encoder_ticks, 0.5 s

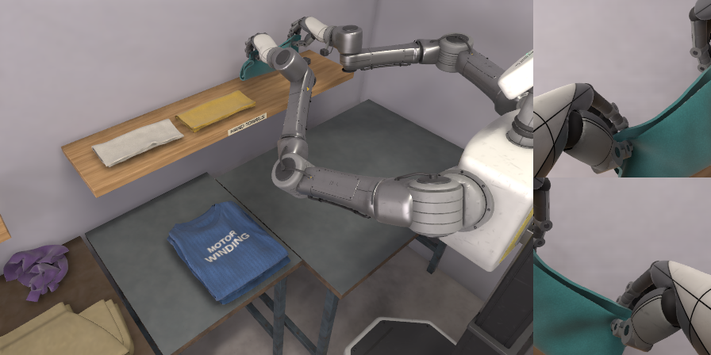R joints 81 47 -76 83 8 -46 90, 896 -124 506, 70 7 -71, 71 7 70, 3, tips 18 45 132, 25 64 136, 6 66 136, -11 58 132. L joints 64 19 -33 78 -1 -54 48, 894 50 506, 70 -10 -71, -70 10 -71, 3, tips 18 -47 131, 25 -66 136, 6 -66 136, -11 -59 131. Torso joints 816. Base. Camera -128 865 1139, 57 -48 -67, -64 -77 0
2969,2583,1182,2998,2137,1523,3066,3,18,45,132,25,64,136,6,66,136,-11,58,132,2776,2266,1673,2934,2033,1436,2597,3,18,-47,131,25,-66,136,6,-66,136,-11,-59,131,816,0,0,2048

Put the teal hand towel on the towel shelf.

2946,2532,1185,2893,2107,1583,3071,0,19,61,125,22,49,130,6,58,132,-11,58,131,2780,2243,1671,2832,2013,1519,2608,0,19,-61,125,24,-52,131,6,-58,132,-11,-59,131,812,0,0,2048
